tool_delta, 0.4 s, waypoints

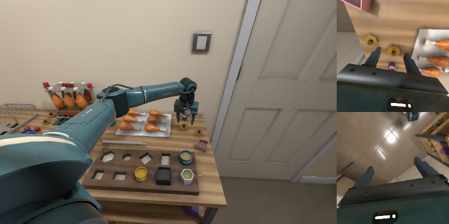R 499 193 -65, 0 100 0, -83 0 56, 110. L 89 436 551, 4 99 12, -96 0 28, 63. Base. Head 34 34. Camera 523, 0 57 82, 100 0 0

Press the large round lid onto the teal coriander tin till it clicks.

R500500500 L466507543501496504469
